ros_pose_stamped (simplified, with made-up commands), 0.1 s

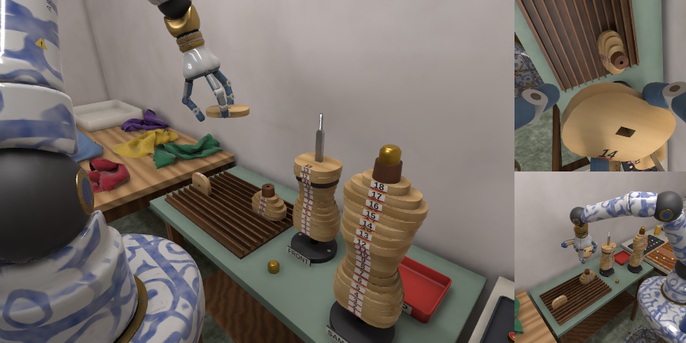R 480 267 1089, 20 -21 -96, 66 -70 29, 78, tips 0 -46 146, 41 24 146, -41 23 146. Base. Camera 59 -337 1275, 60 67 -44, 73 -68 -4
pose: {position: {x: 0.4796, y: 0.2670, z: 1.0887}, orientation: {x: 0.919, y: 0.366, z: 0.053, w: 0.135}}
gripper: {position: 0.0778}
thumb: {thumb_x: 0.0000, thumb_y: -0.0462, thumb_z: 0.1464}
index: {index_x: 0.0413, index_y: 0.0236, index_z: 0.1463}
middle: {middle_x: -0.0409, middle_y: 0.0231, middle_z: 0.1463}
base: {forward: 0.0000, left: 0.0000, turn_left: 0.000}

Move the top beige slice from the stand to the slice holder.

pose: {position: {x: 0.4654, y: 0.3079, z: 1.0620}, orientation: {x: 0.885, y: 0.442, z: 0.065, w: 0.129}}
gripper: {position: 0.0629}
thumb: {thumb_x: 0.0000, thumb_y: -0.0466, thumb_z: 0.1466}
index: {index_x: 0.0306, index_y: 0.0224, index_z: 0.1447}
middle: {middle_x: -0.0303, middle_y: 0.0214, middle_z: 0.1448}
base: {forward: 0.0001, left: 0.0000, turn_left: 0.000}
